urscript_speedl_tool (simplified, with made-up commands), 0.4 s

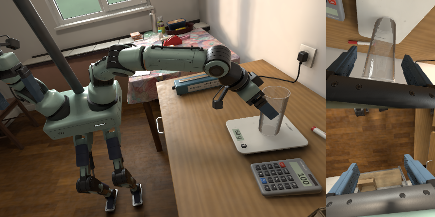R -443 207 434, 0 100 0, 99 0 11, 94. L 247 382 480, 63 78 5, -10 1 100, 94. Camera 525, -11 57 81, 98 18 0

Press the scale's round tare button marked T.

right: speedl(in_tool([0.000, 0.000, 0.000, 0.00, 0.00, 0.00]), a=5)
right: rq_move(0)
left: speedl(in_tool([0.164, -0.073, 0.016, -0.11, 0.17, -0.14]), a=5)
left: rq_move(92)
